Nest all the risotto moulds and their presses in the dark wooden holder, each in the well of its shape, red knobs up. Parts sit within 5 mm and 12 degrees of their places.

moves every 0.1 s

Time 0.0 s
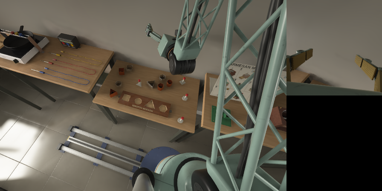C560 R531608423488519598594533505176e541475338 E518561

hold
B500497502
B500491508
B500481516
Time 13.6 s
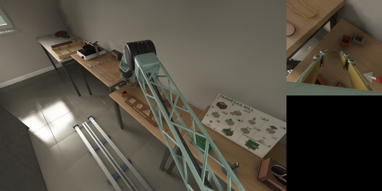C544 R472705502511588545597501475051e497558376 E514545

R513489453
R515493452
R516495451
R516496450
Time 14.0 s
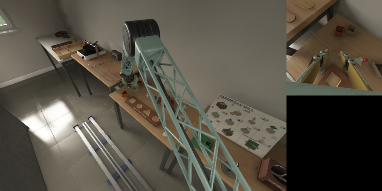C544 R478701481510588546597502475051e498538369 E514545

R516497451
R516498451
R517499451
R516500452
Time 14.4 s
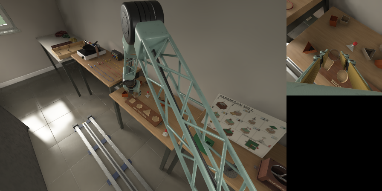C544 R484699459510588546597501475051e499525363 E514545

R516502453
R514505457
R513508462
R510512472
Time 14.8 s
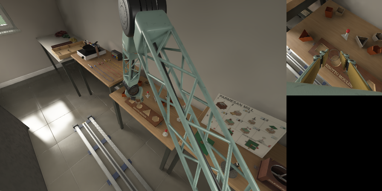C544 R489701441511589545597501475051e499518359 E514545

R506514483
R503513493
R502508498
hold
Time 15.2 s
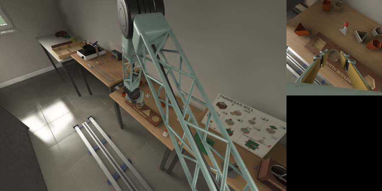C544 R491706436512589544597500474051e498520360 E514545

hold
hold
R500501500
R500503500
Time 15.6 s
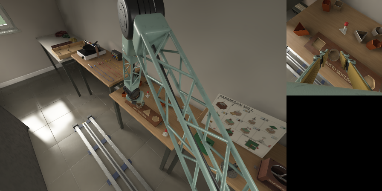C544 R491706436512589544597500474051e498521360 E514545

R500505500
R500505500
R500504500
R500504500
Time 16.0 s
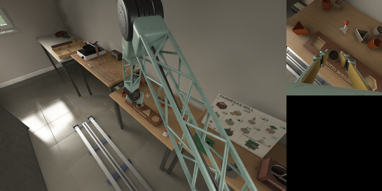C544 R491708436512589544597500474051e498522361 E514545

R500505500
R500505500
R500503500
hold
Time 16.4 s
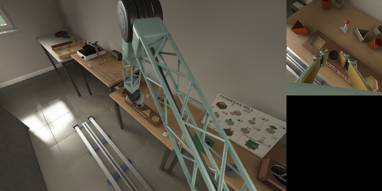C544 R491709436512589544597500474051e497524362 E514545

hold
R500500500
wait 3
R500500500500500500515
hold
hold
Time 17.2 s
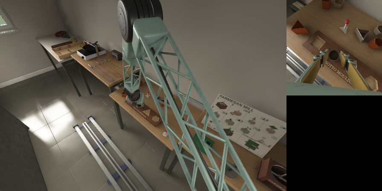C544 R491709436512589544597500474051e498523361 E514545

hold
hold
hold
hold
hold
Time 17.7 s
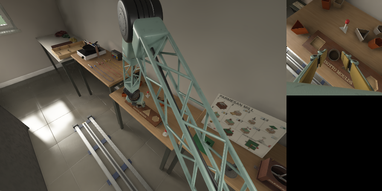C544 R491709436512589544597500474066e498523361 E514545

R500498500
R500493501
R502486502
R507479505500503500500
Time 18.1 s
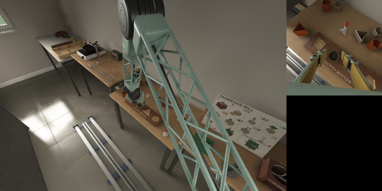C544 R492705437512589544597500474066e498521360 E514545

R515478510499506500511
R527484518499510500500
R537491524499514500500
R542496526499516500500
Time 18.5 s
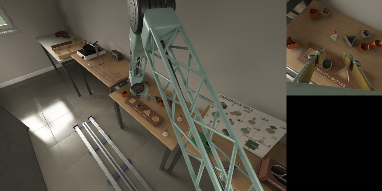C544 R505699445519590540591500458077e506517361 E514545

R542498527499517500500
R542500528499517500500
R542502528500516500500
R539504525501515500500
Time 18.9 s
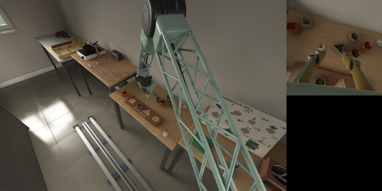C544 R523699457526591532577500437077e516522367 E514545

R533508522501513500500
R524510516501509499500
R515511510501506499500
R507508505
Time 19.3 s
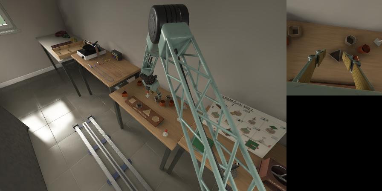C544 R533703463530591528568500427077e522530373 E514545

R502505501
hold
hold
R500500500
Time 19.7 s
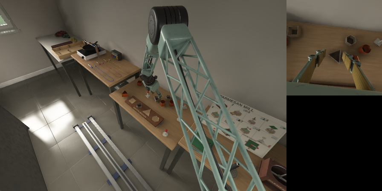C544 R533704463531591529568500427077e522531373 E514545

hold
R500502500
R500507500
R500512500
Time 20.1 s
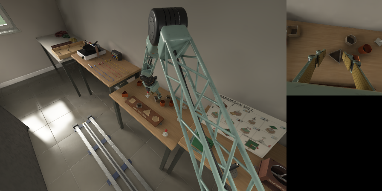C544 R533705463531591529569500427077e522532374 E514545

R500515500
R500514500
R500510500
R500504500
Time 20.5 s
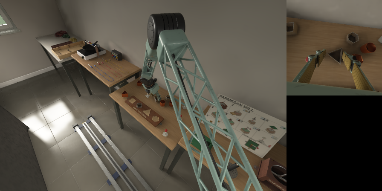C544 R533711463531591529568500427077e521536376 E514545

hold
R500500500500501500500
hold
R500500501500500500480
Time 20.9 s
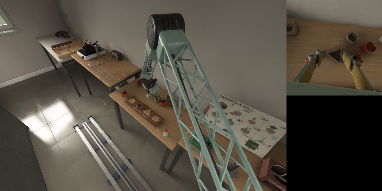C544 R533712463531591528568500427077e521536376 E514545

hold
R500500500
hold
hold
hold
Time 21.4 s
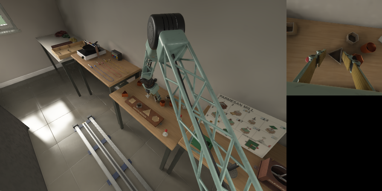C544 R533712463531591529568500427068e521536376 E514545

hold
hold
hold
hold
R499493499
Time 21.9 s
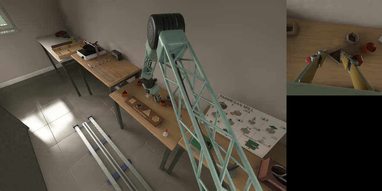C544 R533711463531591529568500427064e521536376 E514545

R497486496500498500500
R491481485500494500500
R485482472499491500500
R478484462499487500500
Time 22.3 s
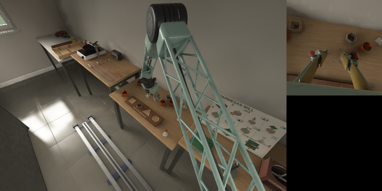C544 R529704457528590532574501433064e520527371 E514545

R475488457499485500500
R476494457498486499500
R479496459498487499500
R480499463498488500500
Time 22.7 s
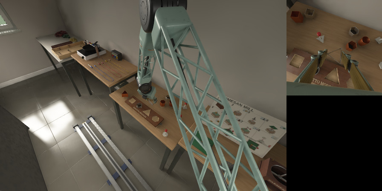C544 R518700439521590538587500451064e514516363 E514545

R481499464498488501500
R482502466498488500500
R483505466498489500500
R485509472498491500500
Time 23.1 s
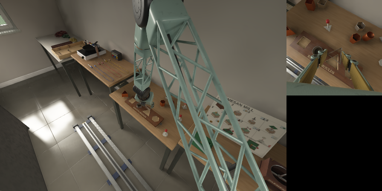C544 R510701424514590541595500468064e509511358 E514545

R490514480498493500500
R495514489
R498510497500499501500
R500504500
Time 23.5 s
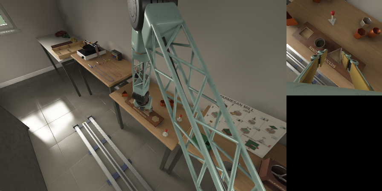C544 R507706419512591541597499474064e506514359 E514545

hold
hold
hold
hold
R500501500
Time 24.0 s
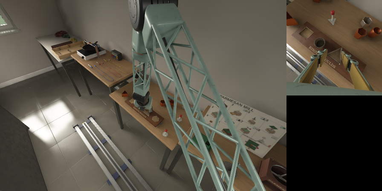C544 R507706419511591541597500474064e507514359 E514545

R500502500
R500503500
R500504500
R500504500
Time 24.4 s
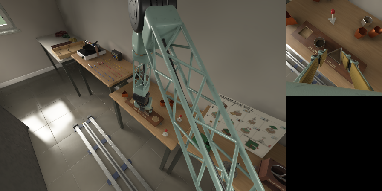C544 R507708419511591541597500474064e506516360 E514545

R500505500
R500505500
R500505500
R500503500
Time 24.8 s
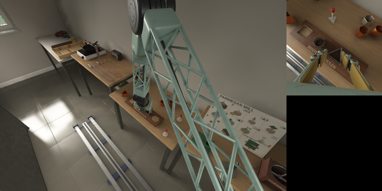C544 R507710419511591541597500474064e506518361 E514545

hold
hold
R500500500500500500515
hold
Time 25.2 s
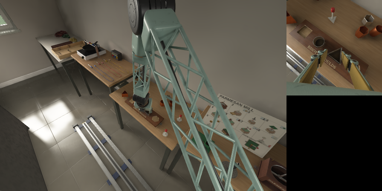C544 R507710419511591541597500474067e506518361 E514545

hold
hold
R500498500
R500492500
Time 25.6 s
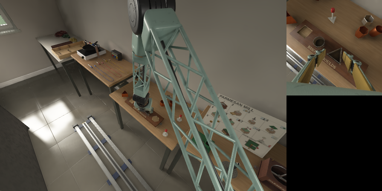C544 R507709419511591541597500474079e506517361 E514545

R502485501
R509479503
R519476507499501500487
R532480513499503500500
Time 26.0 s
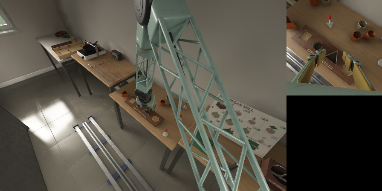C544 R512700421512591540596500473076e511510358 E514545

R543487517500504500500
R548492519501504500500
R549493519501504500500
R549495520501504499500
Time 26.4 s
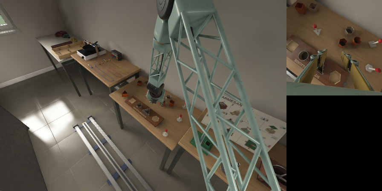C544 R534696429513591540594500467066e527507360 E514545

R551496520501504499500
R550498519501504499500
R549499519501504499500
R546502518501504499500
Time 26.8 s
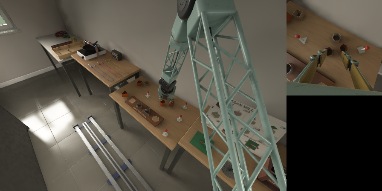C544 R556695438516590540592500462066e543508363 E514545

R542504517501504499500
R534508513
R523509510501502499500
R512507505
